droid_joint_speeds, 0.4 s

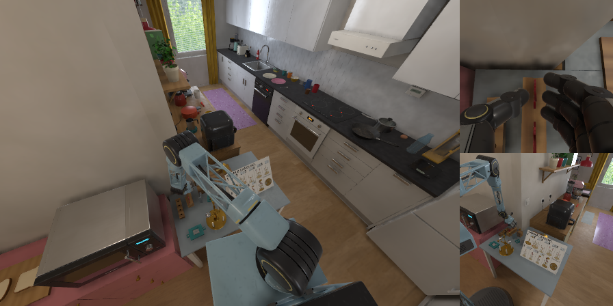R joints -31 76 5 90 59 -22 51, 724 375 122, 47 1 -88, 13 -99 6, 19, tips 0 -23 175, 30 19 178, 0 19 178, -30 19 178. Torso joints 886. Base. Camera 18 184 1237, 66 -17 -73, -25 -97 0

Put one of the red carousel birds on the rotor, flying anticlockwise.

[0.01, 0.09, 0.01, -0.08, -0.03, -0.01, 0.01, 0.89, 0.000, -0.001, 0.000, 0.000, -0.001, 0.003, 0.000, -0.004, 0.000, 0.000, 0.000, 0.000, 0.000, 0.000, 0.000, 0.000]
